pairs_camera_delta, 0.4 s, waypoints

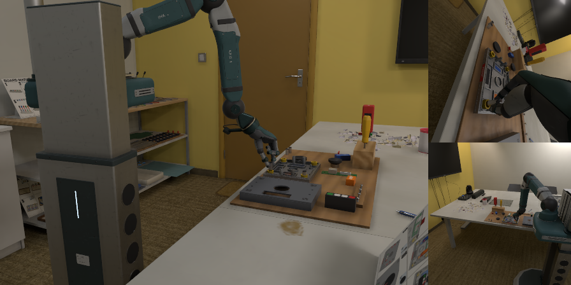R 199 71 1257, 21 97 -8, 85 -15 51, 2, tips 15 34 125, 16 58 126, 7 44 65. Base. Camera 416, -1 -97 -22

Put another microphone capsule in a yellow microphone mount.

position x=+1 y=+6 z=+1 rotation rx=-0.7 ry=-0.9 rz=+0.8 grip=-2 thumb thumb_x=+1 thumb_y=+10 thumb_z=-3 index index_x=+2 index_y=-10 index_z=-3 middle middle_x=+0 middle_y=+0 middle_z=+0 | base forward=+0 left=+0 turn_left=+0.0
